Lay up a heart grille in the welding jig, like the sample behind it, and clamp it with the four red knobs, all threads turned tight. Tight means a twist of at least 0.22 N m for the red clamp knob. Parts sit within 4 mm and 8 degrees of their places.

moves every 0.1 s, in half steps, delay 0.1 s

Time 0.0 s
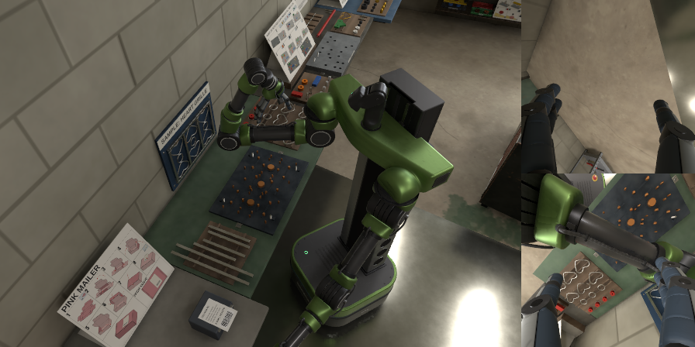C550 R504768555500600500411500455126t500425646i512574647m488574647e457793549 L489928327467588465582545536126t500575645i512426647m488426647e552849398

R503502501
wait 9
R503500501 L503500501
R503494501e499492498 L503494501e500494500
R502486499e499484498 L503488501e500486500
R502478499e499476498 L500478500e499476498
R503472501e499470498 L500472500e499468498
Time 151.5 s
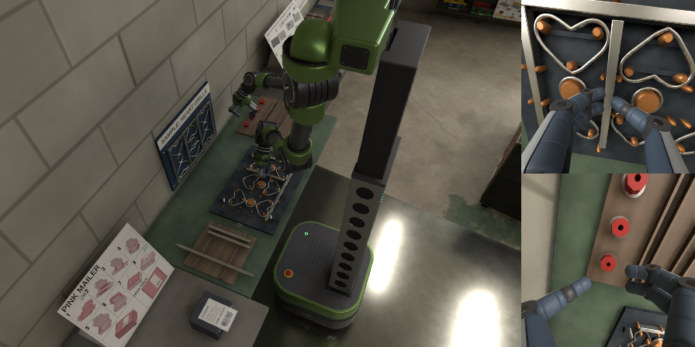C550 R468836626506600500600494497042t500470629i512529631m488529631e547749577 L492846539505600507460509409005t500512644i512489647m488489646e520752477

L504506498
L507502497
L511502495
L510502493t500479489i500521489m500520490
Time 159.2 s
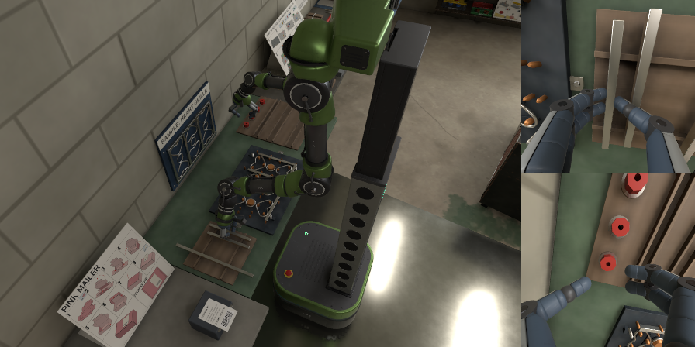C550 R468836626506600500600494497042t500470629i512529631m488529631e547749577 L455846464503600507458508410007t500515644i512491646m488491646e536754455

hold
L502498499i500518491
L502488499t500479490
L504474505
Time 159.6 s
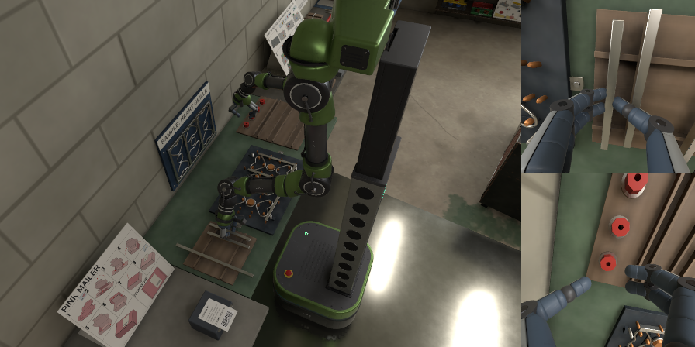C550 R468836626506600500600494497042t500470629i512529631m488529631e547749577 L455846464503600507458508410006t500514644i512491646m488491646e536754455

L510460517
L522456538
L534462564
L550478589
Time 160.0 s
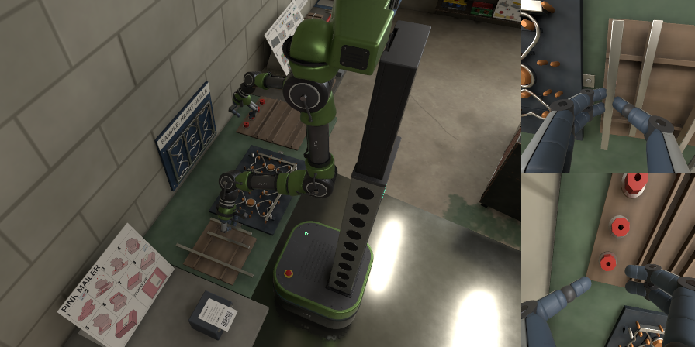C550 R468836626506600500600494497042t500470629i512529631m488529631e547749577 L457839468503600507458508410006t500514644i512491646m488491646e539753454

L561490613
L568498629
L574500636
L573502634
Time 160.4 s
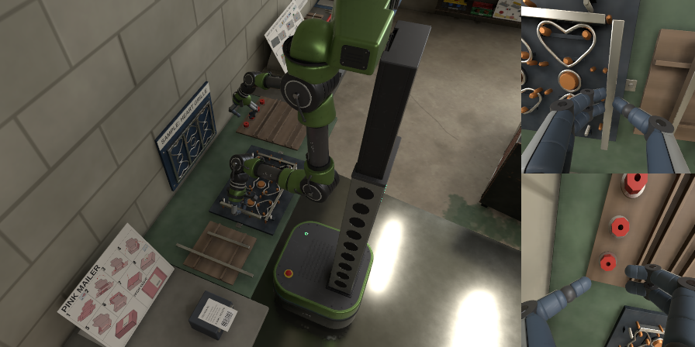C550 R468836626506600500600494497042t500470629i512529631m488529631e547749577 L468837488503600507458507410006t500514644i512491646m488491646e538753449

L569504625
L557510606
L547522582
L530530555
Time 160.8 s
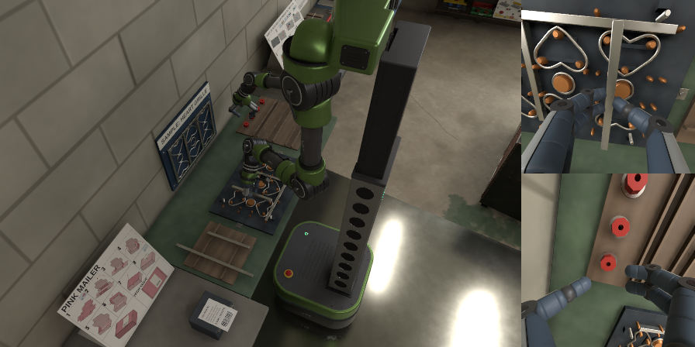C550 R468836626506600500600494497042t500470629i512529631m488529631e547749577 L479838508503600506458507410006t500514644i512491646m488491646e530754451

L516532530
L508524512
hold
hold
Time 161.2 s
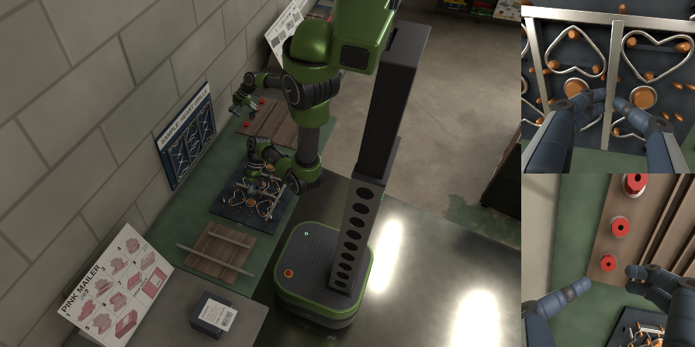C550 R468836626506600500600494497042t500470629i512529631m488529631e547749577 L482842514503600507458508410006t500514644i512491646m488491646e527754456

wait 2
L498504501
L495508503
L495512504
L497516503
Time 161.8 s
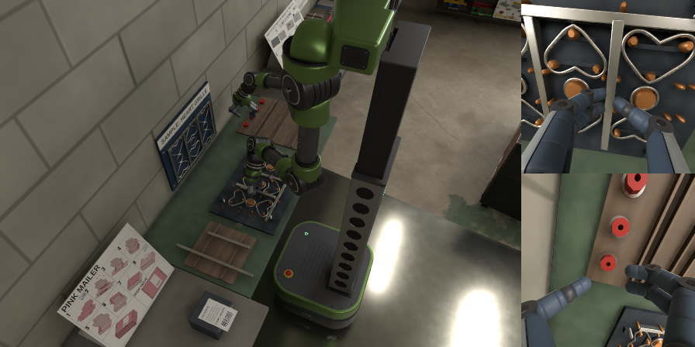C550 R468836626506600500600494497042t500470629i512529631m488529631e547749577 L481843514503600507458508410006t500514644i512491646m488491646e526754457

L498518501
L500518500
L502514499
L502510499
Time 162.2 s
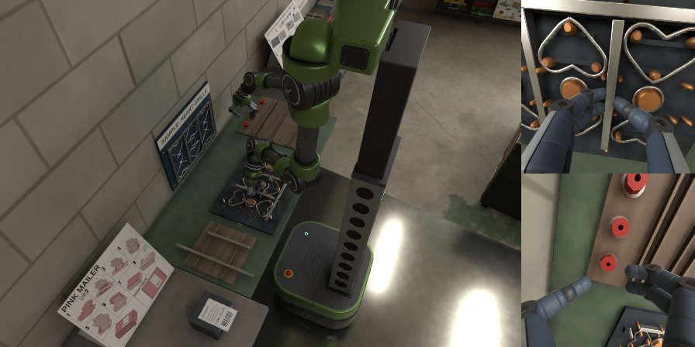C550 R468836626506600500600494497042t500470629i512529631m488529631e547749577 L481846515503600507458508410006t500514644i512491646m488491646e525754458

L504506498t500480490i500519490m500518491
L506504495
L510502493
L511502495
